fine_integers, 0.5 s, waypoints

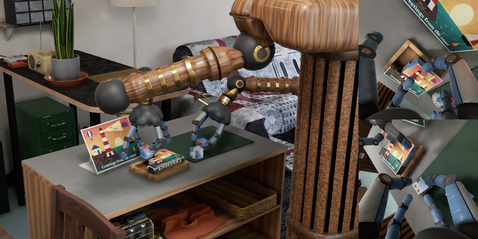R 528 168 75, -6 64 -76, 7 -76 -65, 50, tips 0 -35 179, 35 0 179, 0 35 179, -35 0 179. L 538 404 87, -1 0 -100, 96 30 -1, 33, tips 0 25 163, 115 0 177, 0 -28 163, -116 0 177. Base. Camera -1192 1175 857, 84 -44 -33, -47 -88 0
52827,16831,7463,-24376,-1111,481,5006,0,-3467,17862,3538,32,17916,-20,3499,17850,-3514,-2,17897,53777,40448,8662,-18601,-25232,69,3311,0,2491,16296,11535,-9,17654,-13,-2780,16265,-11551,-13,17708,0,0,0

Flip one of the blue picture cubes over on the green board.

52836,16803,4670,-24362,-1057,463,2843,0,-2280,17571,1852,31,17424,-20,2009,17473,-1949,-3,17404,53413,40072,6664,-18650,-25300,80,1826,0,1897,15897,11543,-9,17647,-12,-1881,15754,-11514,-14,17725,6,-4,3
